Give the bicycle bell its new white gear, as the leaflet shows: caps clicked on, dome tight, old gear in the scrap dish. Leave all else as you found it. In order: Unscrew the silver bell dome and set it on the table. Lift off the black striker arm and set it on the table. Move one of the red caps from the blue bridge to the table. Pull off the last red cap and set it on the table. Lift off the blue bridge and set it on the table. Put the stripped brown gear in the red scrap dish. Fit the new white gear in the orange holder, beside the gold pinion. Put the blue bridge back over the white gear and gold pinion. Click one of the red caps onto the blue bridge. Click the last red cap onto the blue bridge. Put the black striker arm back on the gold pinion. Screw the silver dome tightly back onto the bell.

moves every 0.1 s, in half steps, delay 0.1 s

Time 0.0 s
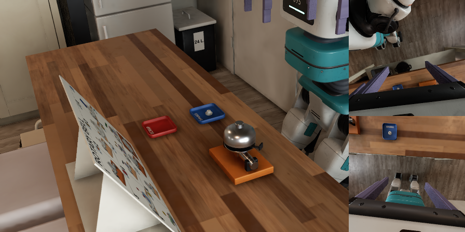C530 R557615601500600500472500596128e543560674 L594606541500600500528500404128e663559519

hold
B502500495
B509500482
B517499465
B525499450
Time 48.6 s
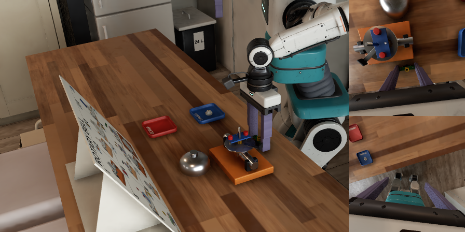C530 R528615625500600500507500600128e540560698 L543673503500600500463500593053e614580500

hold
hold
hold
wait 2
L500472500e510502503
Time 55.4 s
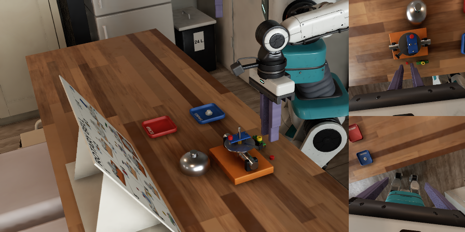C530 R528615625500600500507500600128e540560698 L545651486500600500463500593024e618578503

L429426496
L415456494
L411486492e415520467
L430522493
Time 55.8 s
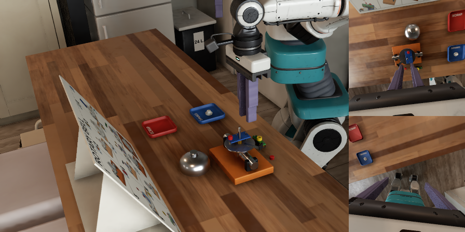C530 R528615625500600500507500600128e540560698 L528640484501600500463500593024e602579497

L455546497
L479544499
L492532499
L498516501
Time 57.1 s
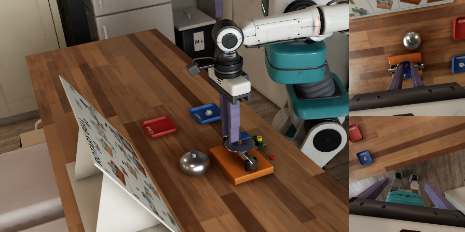C530 R528615625500600500507500600128e540560698 L522654484500600500463500593024e596584494

hold
L500500500500500500476
hold
hold
hold
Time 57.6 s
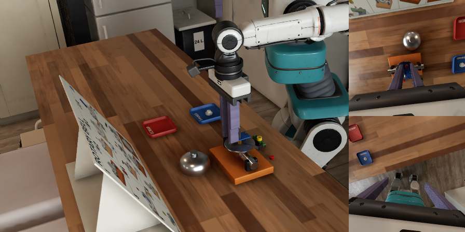C530 R528615625500600500507500600128e540560698 L522654484500600500463500593011e596584494

hold
hold
L500484500
L500470497500502500500
L495464486500514500500
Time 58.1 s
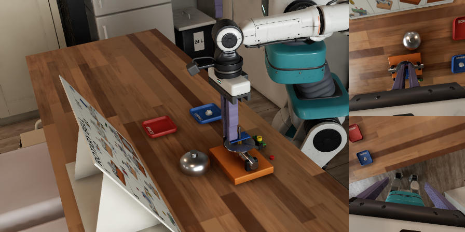C530 R528615625500600500507500600128e540560698 L522651484500600500464500593011e596583494

L485474474500526500500
L477502460500532500500
L474528452500536500500
L474544449500540500500
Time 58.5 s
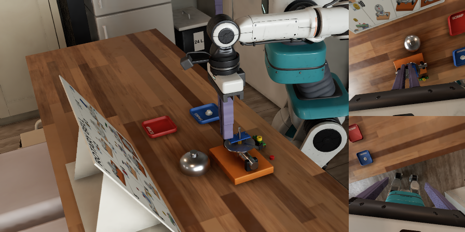C530 R528615625500600500507500600128e540560698 L518650476500600501486499599011e591588492

L474550452498540501500
L475554457498538501500
L478558461498538501500
L484562469498538501500
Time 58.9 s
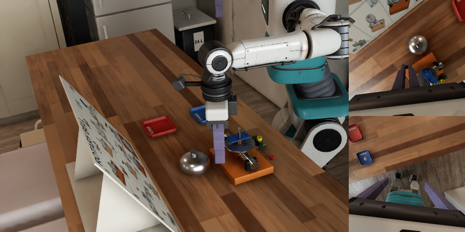C530 R528615625500600500507500600128e540560698 L513662466500600501516499599011e584598489

L490562480498536501500
L493548490498522501500
L498530497
L500516500
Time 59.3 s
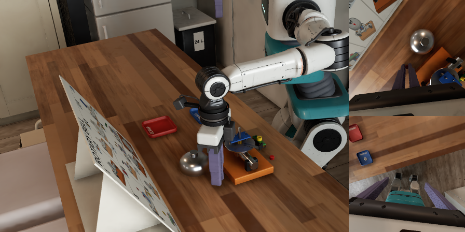C530 R528615625500600500507500600128e540560698 L511673463500600500533500594011e582602489

L500508500
L500504500
hold
hold
L500502500500500500513
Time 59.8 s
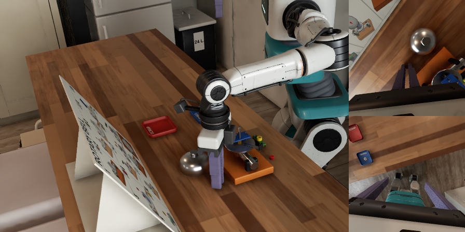C530 R528615625500600500507500600128e540560698 L511674463500600500533500595011e582602489

hold
hold
hold
hold
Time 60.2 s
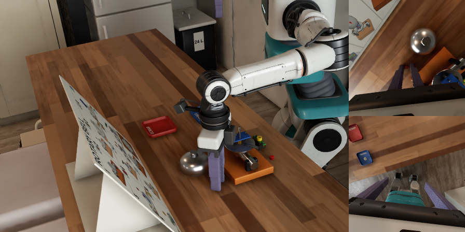C530 R528615625500600500507500600128e540560698 L511674463500600500533500595024e582602489

hold
L500472500
L500446500500502500540
L502430503500516500540
L506430508500530500540
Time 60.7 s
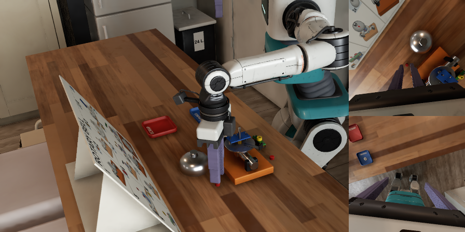C530 R528615625500600500507500600128e540560698 L511664464500600500537500593024e582600489

L511432514499536498540
L516434521499538498536e512480503
L522438529502538499500e521478504
L527442535502538499500
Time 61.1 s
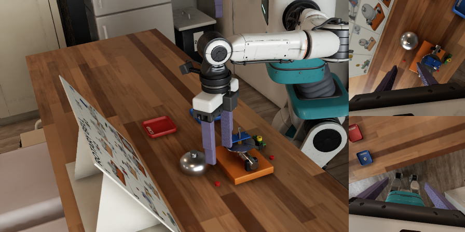C530 R528615625500600500507500600128e540560698 L514650468500600500562500579068e586596490

L530450543500538500500
L532456546500538500500e538462511
L537464549502538499500e542456516
L539476551502536499500e544468515
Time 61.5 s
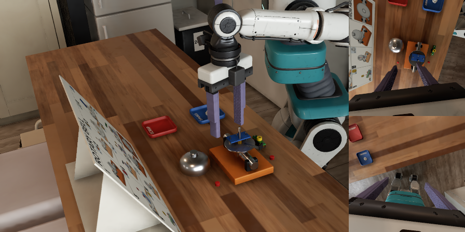C530 R528615625500600500507500600128e540560698 L522640478500600499582501557068e594587492

L532502546502534499500
L524526535502532499500
L515534519502522499500
L505528506
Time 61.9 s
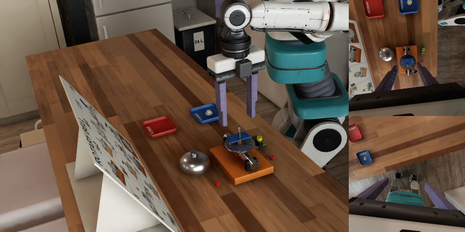C530 R528615625500600500507500600128e540560698 L527643486500600499593500537068e601586494

L501516502502502499500
hold
hold
hold
hold
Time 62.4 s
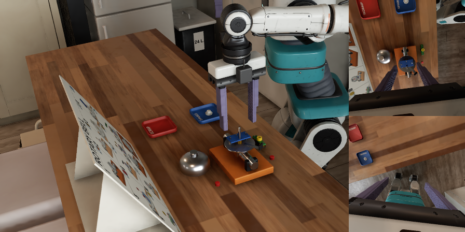C530 R528615625500600500507500600128e540560698 L527645486500600500593500536068e601586494

L500514500
L500530500
L500540500
L500540500
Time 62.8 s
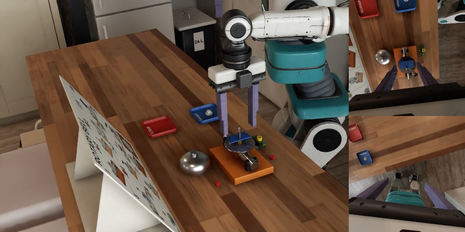C530 R528615625500600500507500600128e540560698 L527651486500600500593500536068e602587493

L500530500
L500516500
L500506500
hold
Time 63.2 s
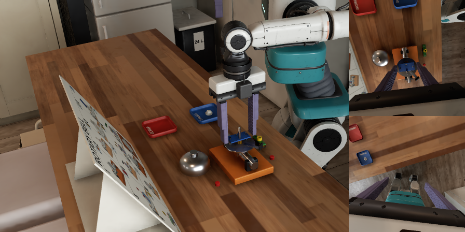C530 R528615625500600500507500600128e540560698 L527655486500600500593500536068e602587493

hold
L500500500500500500478
hold
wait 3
L500500500
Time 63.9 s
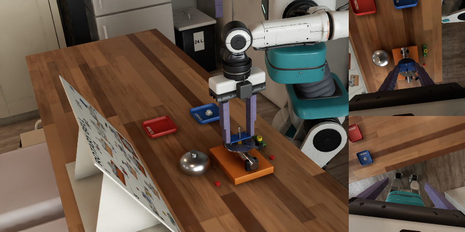C530 R528615625500600500507500600128e540560698 L527655486500600500593500536056e602587493

hold
hold
L500488500
L500472500
L500450500
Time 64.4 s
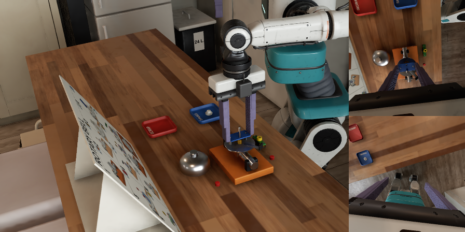C530 R528615625500600500507500600128e540560698 L527652486500600500593500536056e602587493

L502436499
L511440492
L526454478
L545478461
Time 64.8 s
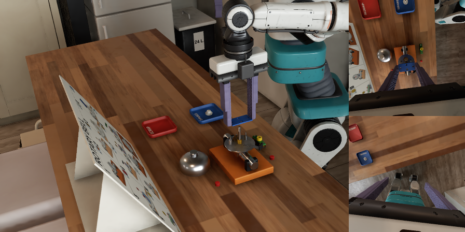C530 R528615625500600500507500600128e540560698 L530640484500600500593500536056e603585495

L561504448
L568526444
L568540444
L560556450
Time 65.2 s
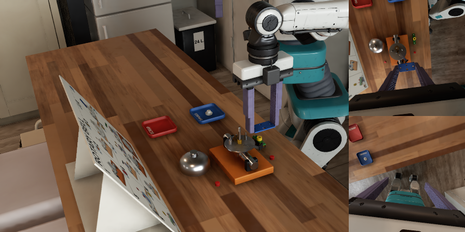C530 R528615625500600500507500600128e540560698 L544645472500600501593500536056e614585498

L549568458
L536580468
L526586478
L516582488
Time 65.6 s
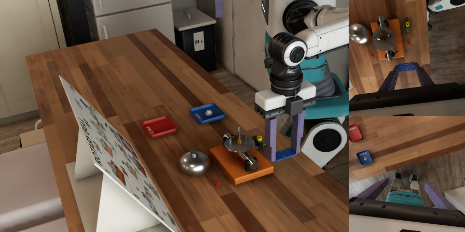C530 R528615625500600500507500600128e540560698 L552662465500600501593499536056e619587499

L508570494
L502548499
L500530500
L500516500
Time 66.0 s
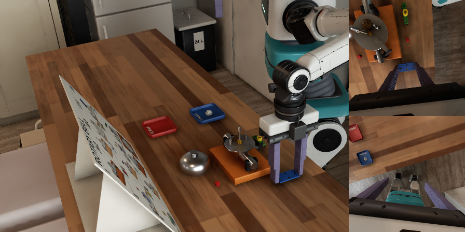C530 R528615625500600500507500600128e540560698 L554673464500600500593500536056e618589498

L500508500
L500504500
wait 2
L500502500500500500512
Le504508499
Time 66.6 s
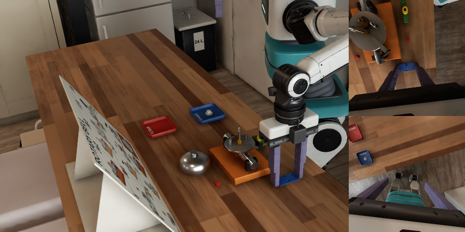C530 R528615625500600500507500600128e540560698 L553674464500600500593500536056e618589498

hold
hold
hold
hold
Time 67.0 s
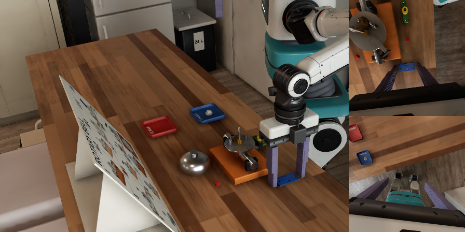C530 R528615625500600500507500600128e540560698 L554674464500600500593500536068e619590498

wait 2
L500488500
L498470501500500500460
L495438504500500500460
L490410510500500500460
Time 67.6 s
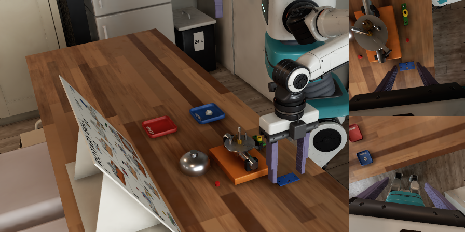C530 R528615625500600500507500600128e540560698 L553667464500600500593500536068e619589499

L480402520
L466408531
L451424545500500500474
L440440556
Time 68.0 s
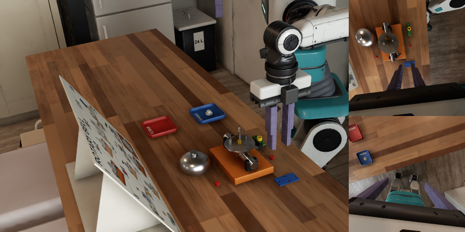C530 R528615625500600500507500600128e540560698 L546647471500600499593500536028e616585499

L431458565
L428476570
L431502565e446518478
L443526554
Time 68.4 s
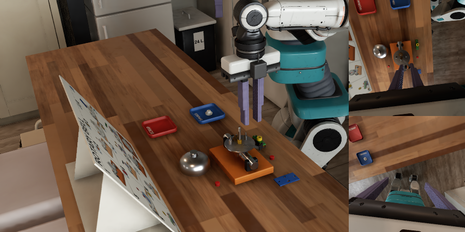C530 R528615625500600500507500600128e540560698 L531642485500600499593500536023e605585495

L463542533
L482548516
L495538506
L498520501
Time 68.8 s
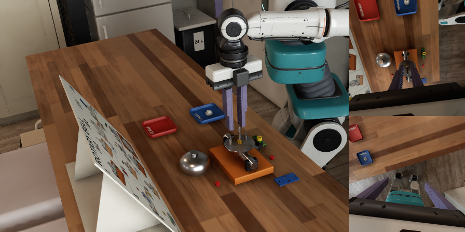C530 R528615625500600500507500600128e540560698 L526651490500600500593500536023e601588493

L499508498
hold
hold
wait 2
L500512500
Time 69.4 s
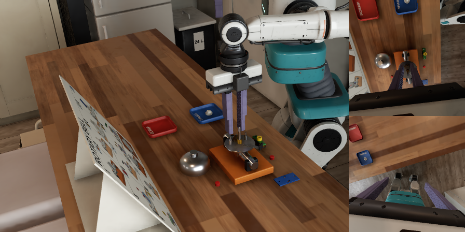C530 R528615625500600500507500600128e540560698 L526652490500600500593500536023e601588493

L500524500
L500522500
L500516500
hold
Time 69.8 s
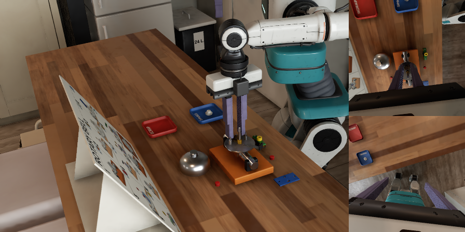C530 R528615625500600500507500600128e540560698 L526656489500600500593500536023e601589493

hold
L501500502502500499477
hold
L500500500500500500500
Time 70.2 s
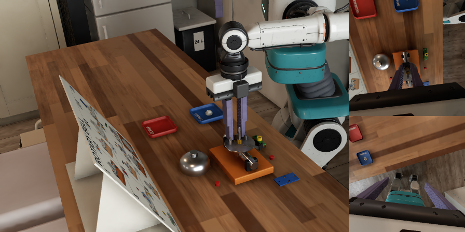C530 R528615625500600500507500600128e540560698 L526657490500600500593500536023e601589493

hold
hold
hold
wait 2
L500492500
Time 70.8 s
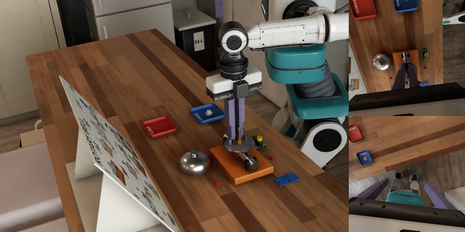C530 R528615625500600500507500600128e540560698 L526657490500600500593500536011e601589493

L500482500
L500470500
L498464501
L485470514
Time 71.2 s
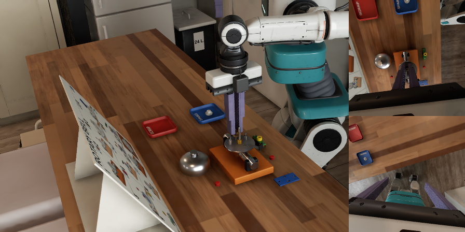C530 R528615625500600500507500600128e540560698 L526651490500600500593500536011e600588493

L466482531
L445496547
L434506558
L449510546
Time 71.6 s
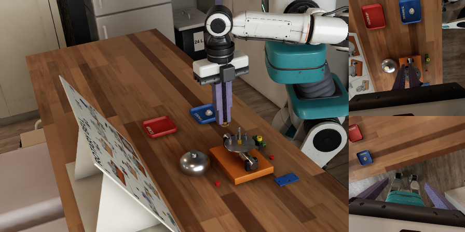C530 R528615625500600500507500600128e540560698 L515649499501600500593500536011e587596490

L469508529e451564492
L479504519e448586494
L479504516e446592498
Re500498500 L480506517e456556505
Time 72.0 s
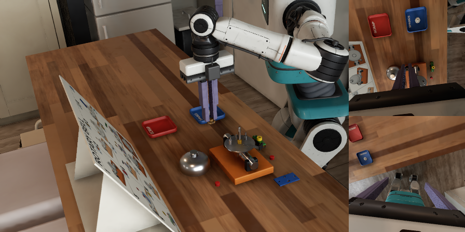C530 R528614625500600500507500600128e540560698 L509650504500600501593500537011e576613489

Re500502500 L480506520e469520506
L480504520e477504503
L463510533e460506507
L441518552e436516518
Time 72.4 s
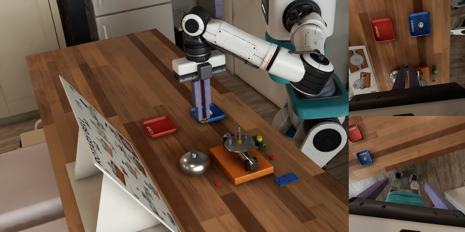C530 R528614625500600500507500600128e540560698 L503652509500600500593500537011e568616490

L428522564e419524529
L425526567e420512533
L427528566e430498533
L428528564e440492533
